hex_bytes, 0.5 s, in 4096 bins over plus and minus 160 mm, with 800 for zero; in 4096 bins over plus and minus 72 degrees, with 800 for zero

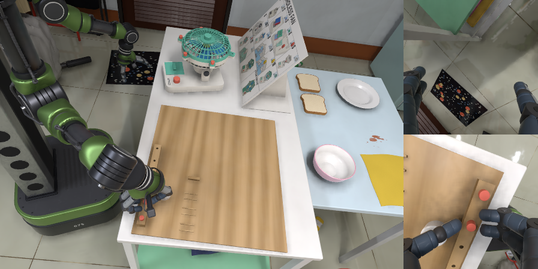R -67 753 332, -5 100 -1, -94 -5 -34, 22, tips 0 -20 130, 12 19 131, -12 19 130. L -227 1023 1181, 32 92 22, -76 39 -52, 126, tips 0 75 145, 12 -74 147, -12 -74 147. Base. Camera 1578, 9 79 61, 99 -11 0

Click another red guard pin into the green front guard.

7F880280D800800800E018008437FF8007BD7FE8007BF802800800800800800800000800800800800800800800800800800800800
